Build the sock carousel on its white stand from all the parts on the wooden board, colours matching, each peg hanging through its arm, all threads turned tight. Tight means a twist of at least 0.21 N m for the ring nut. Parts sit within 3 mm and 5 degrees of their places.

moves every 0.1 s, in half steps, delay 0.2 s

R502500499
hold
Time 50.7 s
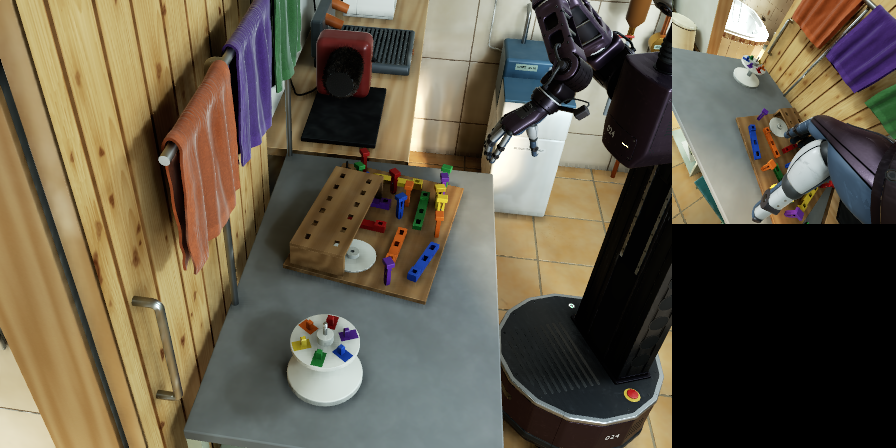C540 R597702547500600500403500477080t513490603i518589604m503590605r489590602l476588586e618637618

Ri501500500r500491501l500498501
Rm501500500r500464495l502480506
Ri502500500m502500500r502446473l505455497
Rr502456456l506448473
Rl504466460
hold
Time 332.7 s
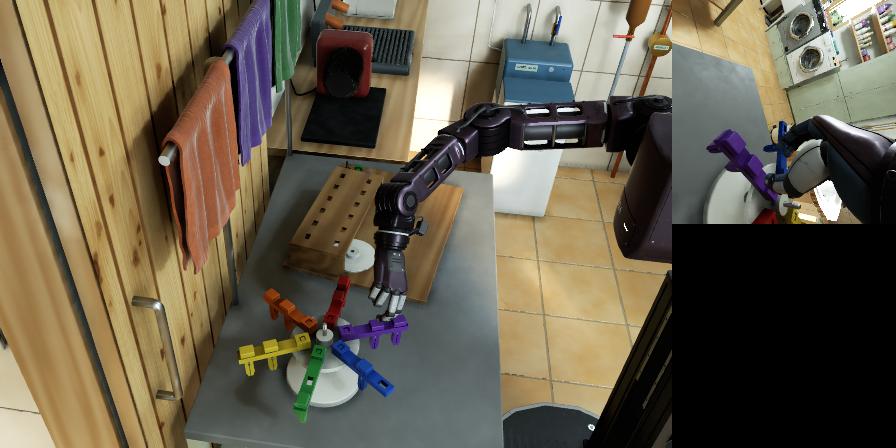C540 R523731463463592489528500404033t518519605i521566606m506563606r491533557l482533550e577679535

Rt511531476m499537476r491580498l477568506
Rt499517487i502512487m499519483
Rt498506496m500508491r498516486
Rt497503500r499507492l498508491
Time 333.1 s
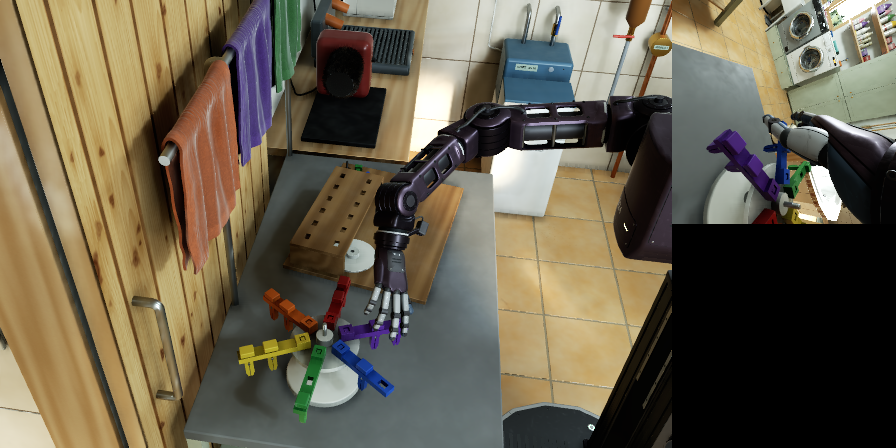C540 R523731463463592489528500404041t560567577i528617585m505624591r483606595l465580587e577679535

R502500503500502500500t499501500i499495505m500496505r500497503l500498502
R506506520501516497500i499495506m500495506l501498503
R510512546501532494500i499495506m500495506l501498502
R516520573501548490500i500497503m500496504l501498502
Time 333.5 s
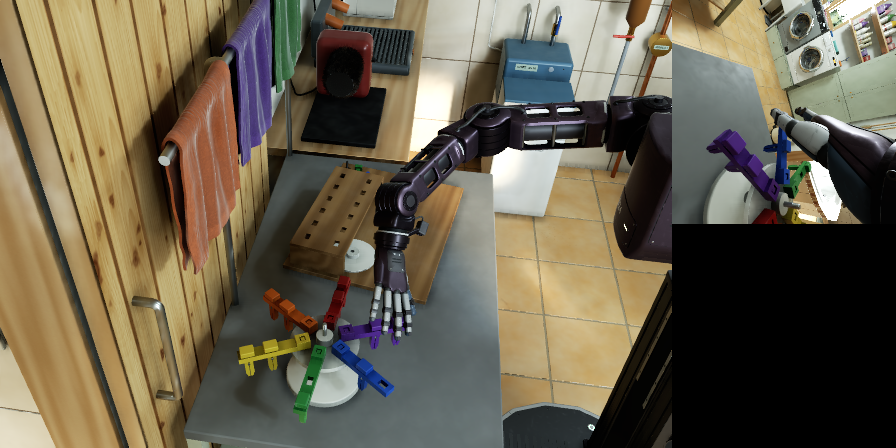C540 R523731463463592489528500404040t558573574i529622579m505631583r481622581l459603571e577679536

R520524591500560486500i500498502m500499501r501498503l500501499e517456579
R521528600499568484500t498502499i500497503m500498502r501496504l499501498e518442574
R521530605496570483500t500500499i500500501r500501500l499500499
R523532606496572483500l500499501
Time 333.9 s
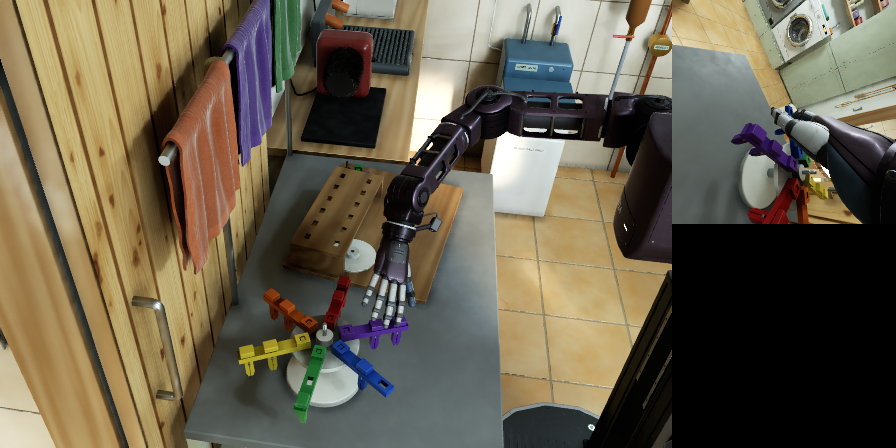C540 R526735476468595500499499400034t558573573i528616586m505625589r481617587l461598576e579675548

R521530605494572483500t501499500i500501499
R521530608492574484500
R520532610489574486500r500501499
R519530609488572489500
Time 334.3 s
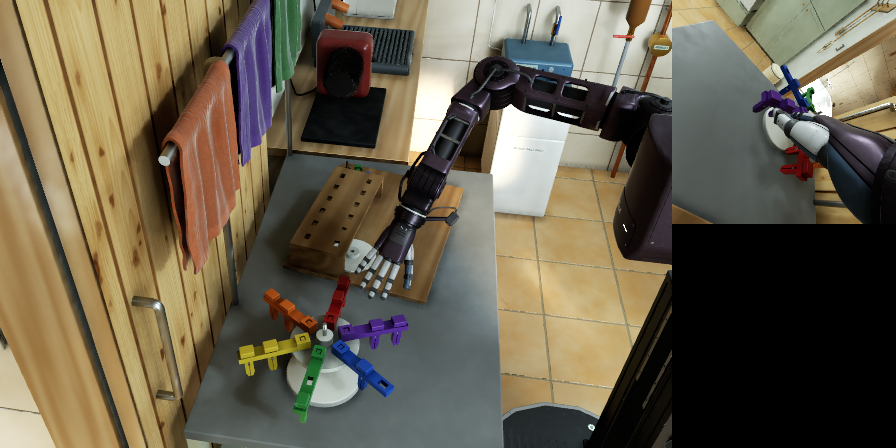C540 R530741498480598510453500412034t557574572i528616587m505624591r482618587l460599575e584667561

R519530609489572490500i500501498
R522530609487574491500
R521532605486570492500
R518540593487560494500i500503497e551534539
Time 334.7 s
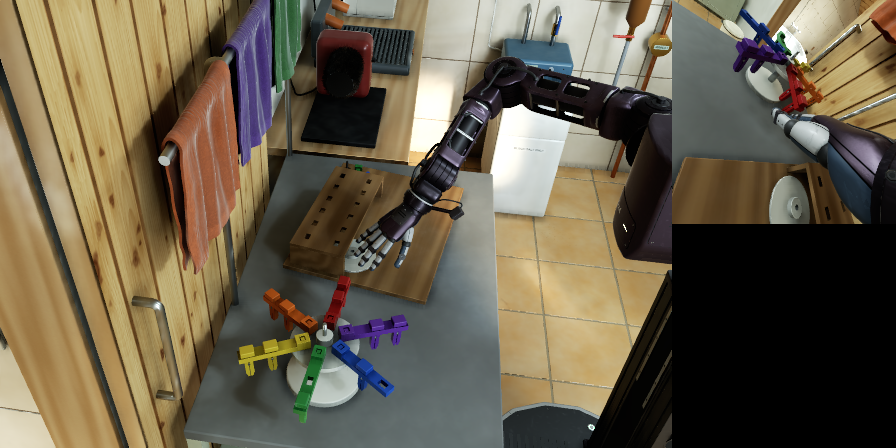C540 R535748520494599508417499444033t558573572i528613589m505624591r482618586l460599575e595676576

R514548574491548496500i500501498e536528522
R509552544494530499500e519530507
R505550516i500501498
R503530501i500501498
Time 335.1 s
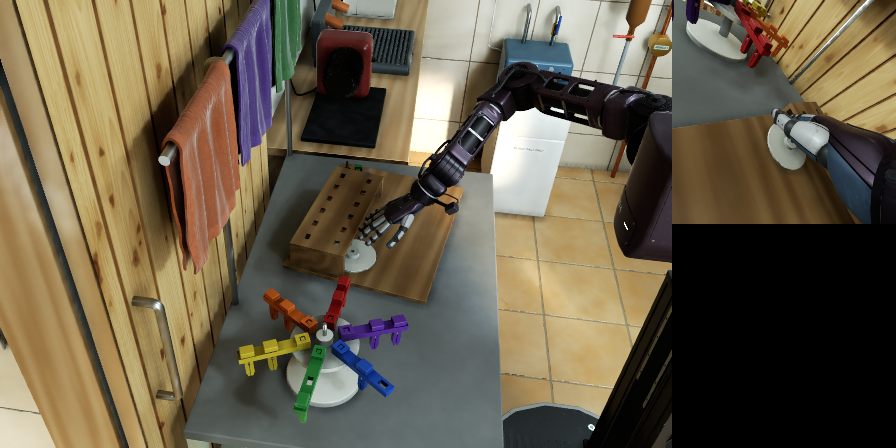C540 R539757540500600500401500487032t558573572i527613590m505624591r482619586l460599575e606684585

hold
hold
Ri500501498
hold
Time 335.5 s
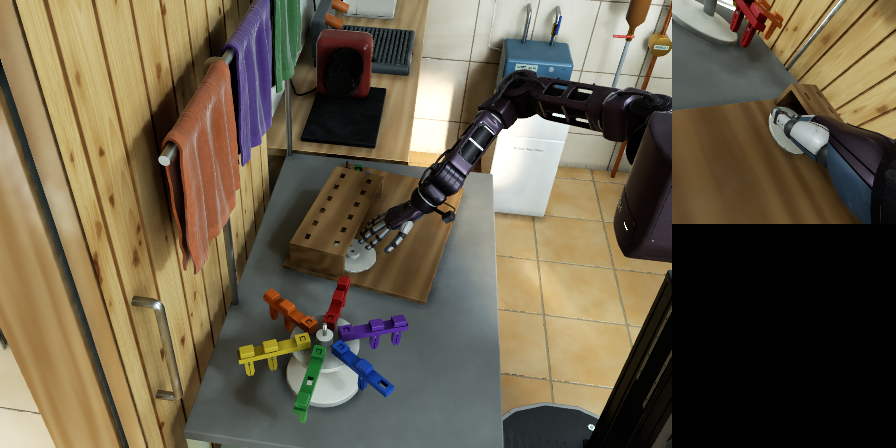C540 R539762541500600499401500489031t558573572i527611591m505624591r482619586l460599575e606687584

Ri501505495
R500498496
hold
Ri500501498
Ri500501498
hold
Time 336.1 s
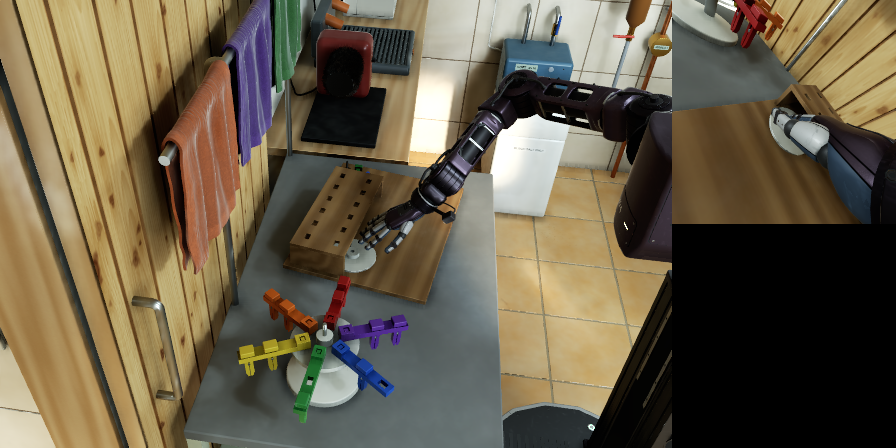C540 R539762540500600499401500489032t558573572i527612590m505624591r482619586l460599575e606687584

Ri500501498
R501502497500502500500
R499518498502502499500
R493532500i500501498
R480528498i501505495
R471512495
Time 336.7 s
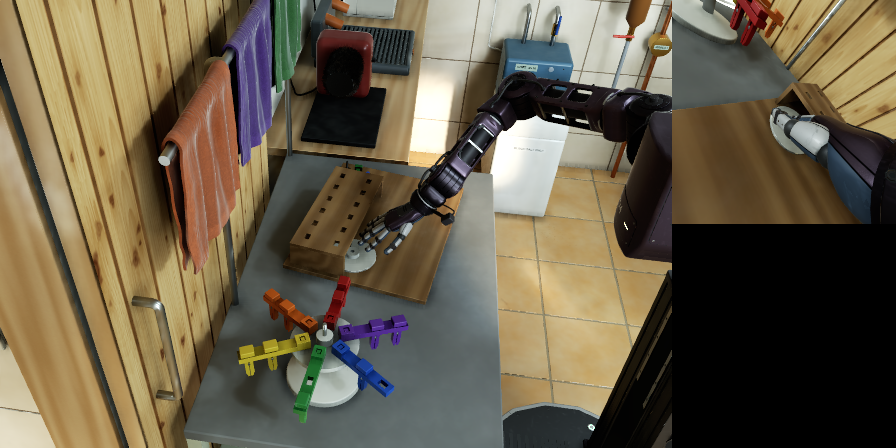C540 R539764540500600500401500490031t558573572i527611591m505624591r482619586l460599575e606687584

R478502495501502502500
Ri500501498
Ri500501498
Ri500503497
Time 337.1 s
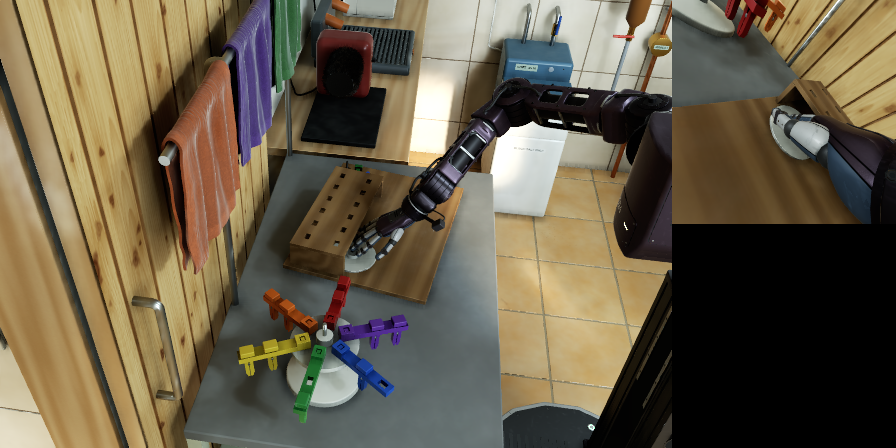C540 R534767540500600500400500490033t558573572i527613589m505624591r482619586l460599575e603690580

Ri500501498
hold
Ri500501498
R501500497i500501498
R501504497500498500500
R502506496
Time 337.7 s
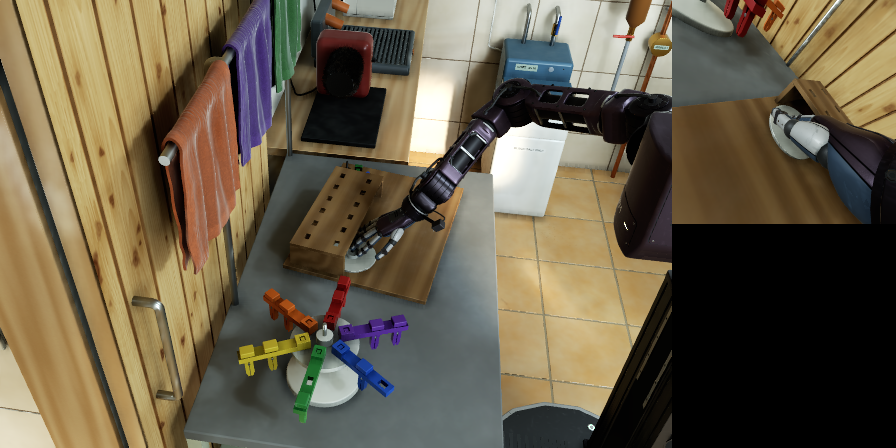C540 R534767540500600500400500490031t558573572i527611591m505624591r482619586l460599576e603690580

R503506498i501505494
R502506499
R502506499
R501508497i500501498
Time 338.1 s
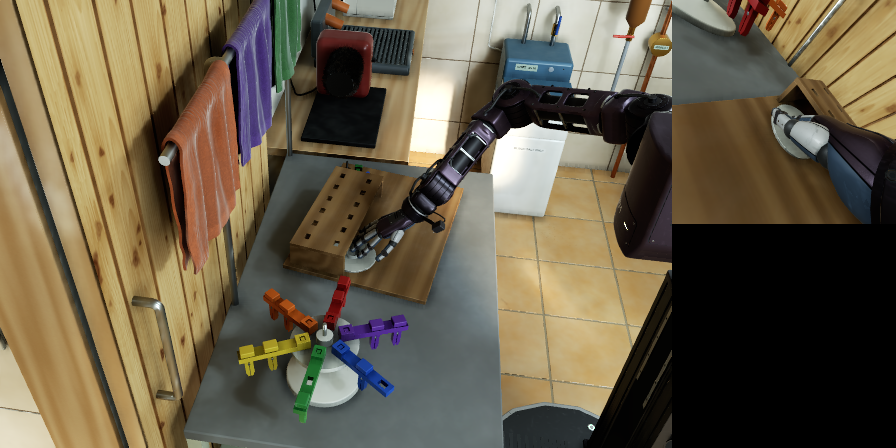C540 R534768540500600500401500490031t558573572i527611591m505624591r482619586l460599575e603691580

R501508497i500501498
R501508497
R501498497i500501498
hold
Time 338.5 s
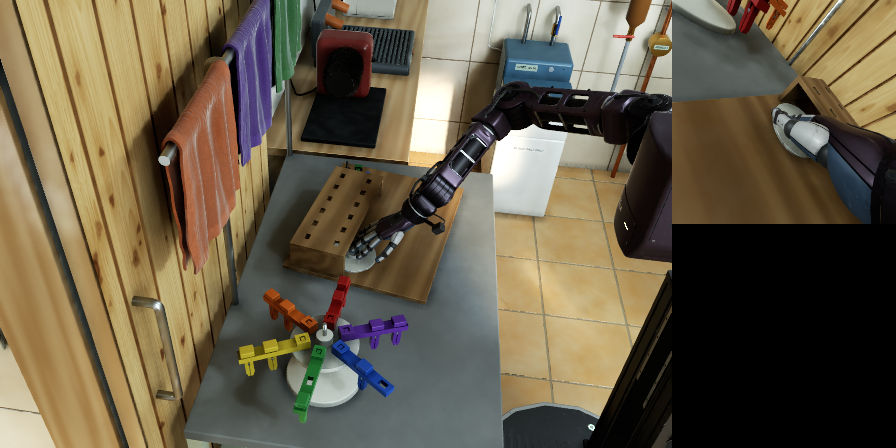C540 R534769540499600500401499490032t558573572i527612590m504625590r482619586l460599575e603692580

Rm501498502
Ri500501498
Ri501505495
hold
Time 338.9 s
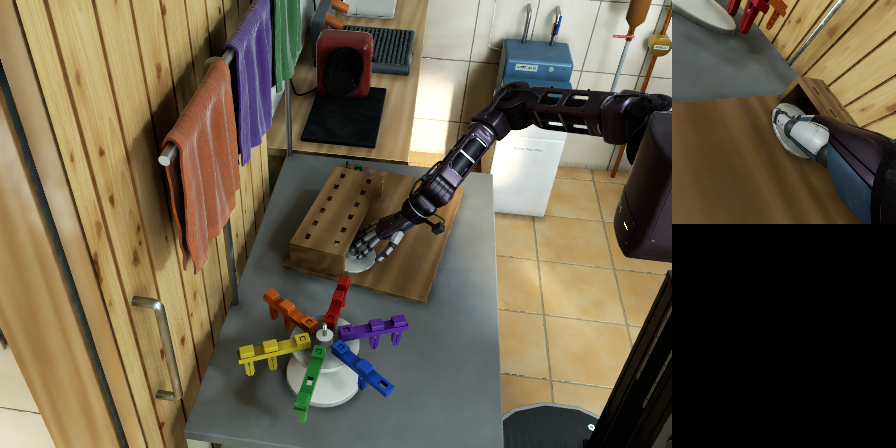C540 R534769540499600500401499490032t558573572i527611591m504625590r482619586l460599575e603691580

hold
R502502499499500498500i500501498
R511502495i500501498
R527500490m501498502
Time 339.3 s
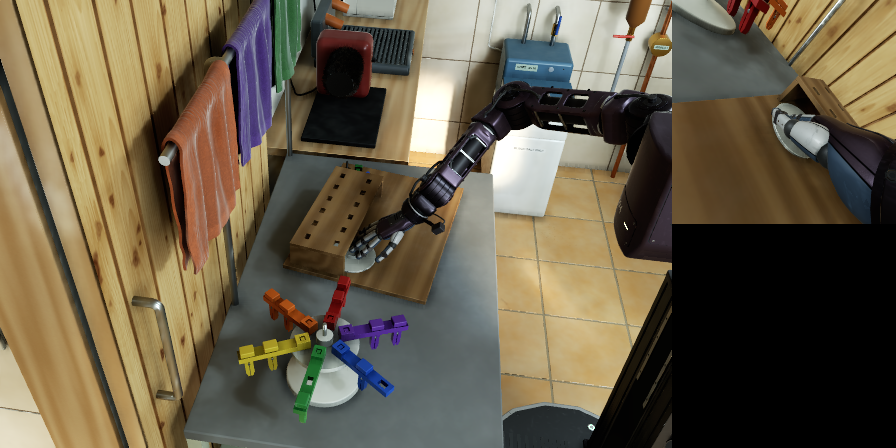C540 R534769540500600500401500490033t558573572i527613590m504625590r482619586l460599576e603691580

R540500484i500501498
R546500483
R549500483
R549500483i501505495m501496504
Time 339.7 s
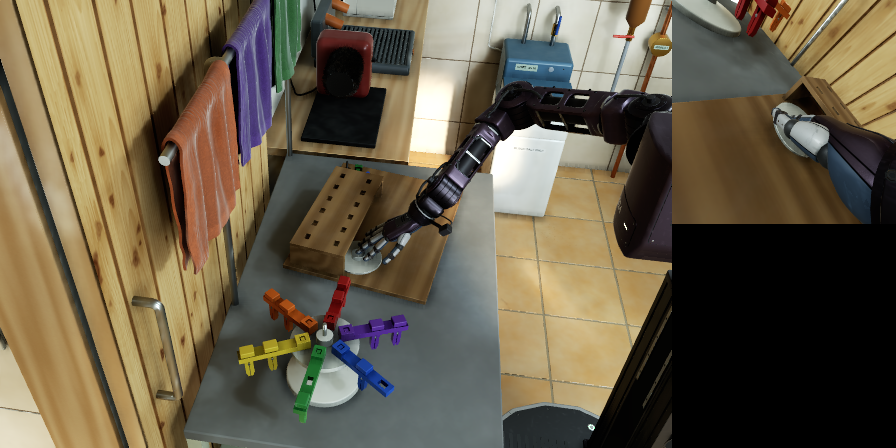C540 R540769538500600500401500490032t558573572i527611591m504626589r482619586l460599575e606693582

R549500483
R544502484
R535502487i500501498
R519502493501498497500i500501498
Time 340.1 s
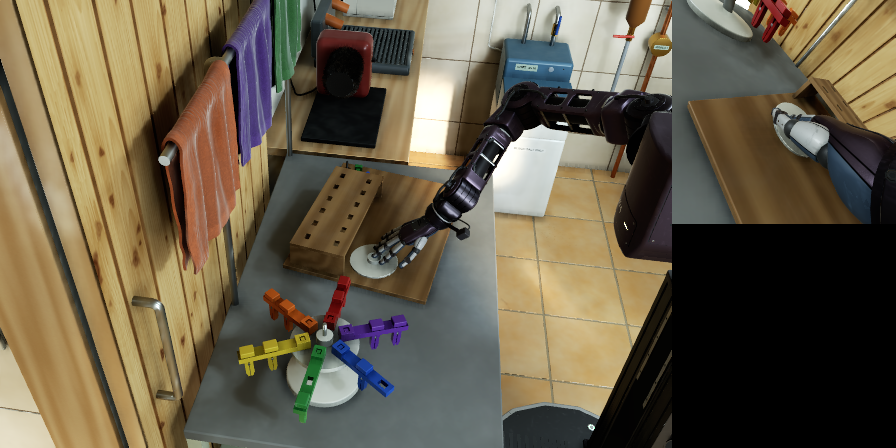C540 R548769535500600500401500490033t558573572i527613589m504625590r482619586l460599575e609694584

Rm502495505
Ri500501498
hold
R501500497m502494505
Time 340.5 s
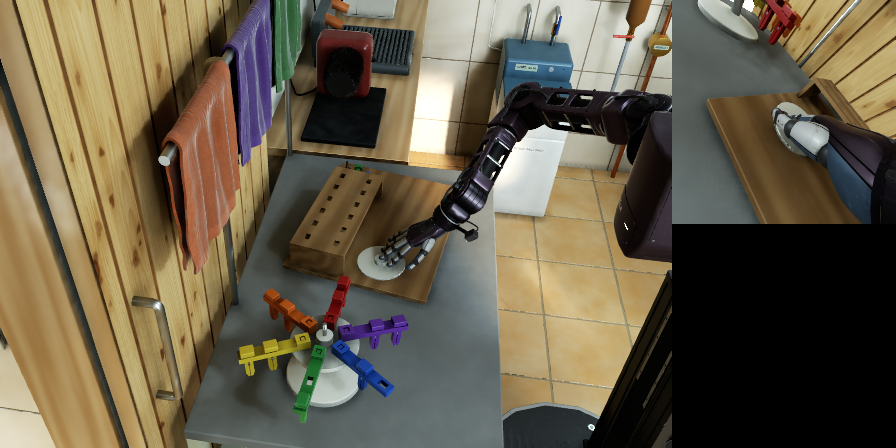C540 R552769534500600500401500489032t558573572i527611591m504626589r482619586l460599575e611695585

R501490497i500501498
R501476497i501505495m502494505
R500466496500500500500
R500464496m500501500
R501474497i500501498m499504497
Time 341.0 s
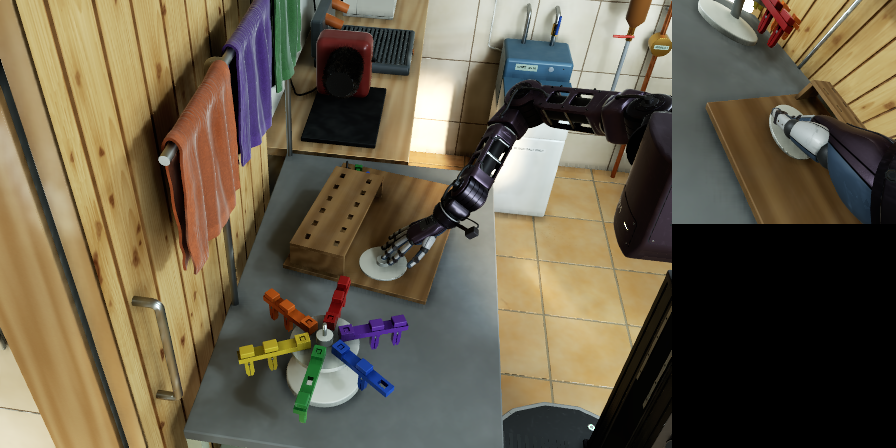C540 R552766534501600500401501489030t558573572i527612590m506620594r482619586l460599575e612693586

R500486500i500501498
Rm499502498
Ri500501498
R501500497
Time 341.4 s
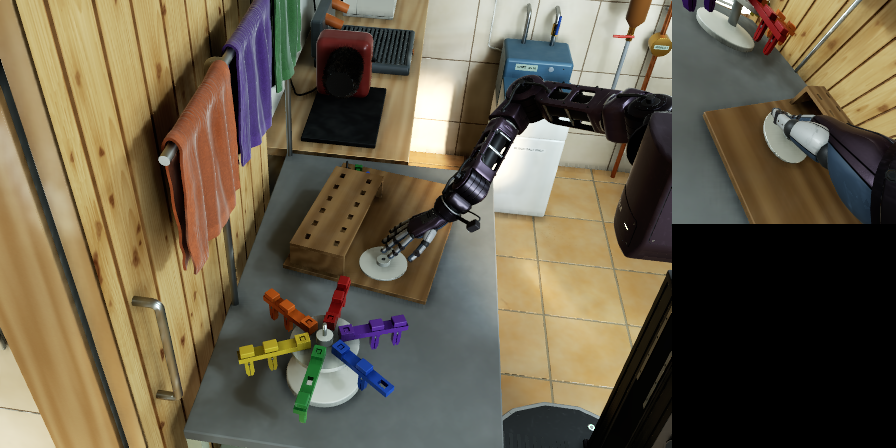C540 R552762534500600500401500489032t558573572i527612590m505624592r482619586l460599575e612691587

hold
Ri500501498
R501500497i501505495
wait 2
Ri500501498
Ri500501498
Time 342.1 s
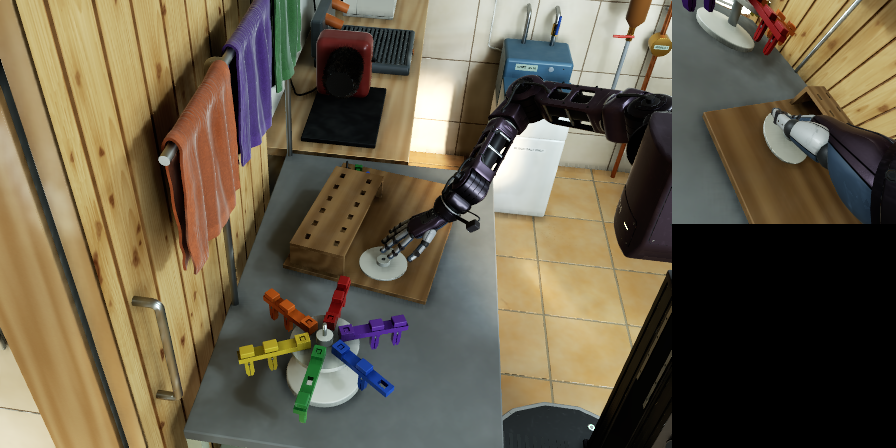C540 R551762534500600500401500489032t558573572i527612590m505624591r482619586l460599575e612691587

hold
Ri500501498
hold
hold
Ri500501498
Ri501505495
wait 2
Ri500501498
Ri500501498
